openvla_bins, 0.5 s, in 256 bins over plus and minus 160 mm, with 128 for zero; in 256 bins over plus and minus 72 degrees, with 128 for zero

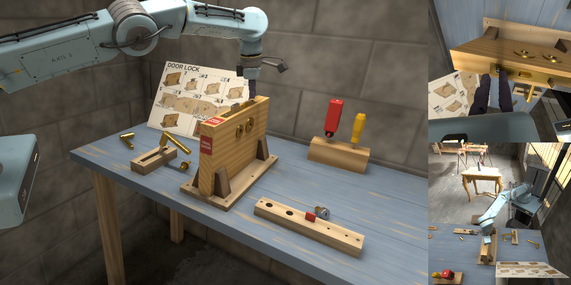R 117 -150 886, 9 87 49, -21 50 -84, 16. Base. Camera 486, 5 -91 -42

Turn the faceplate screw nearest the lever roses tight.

129 138 133 127 121 124 56 128 128 128
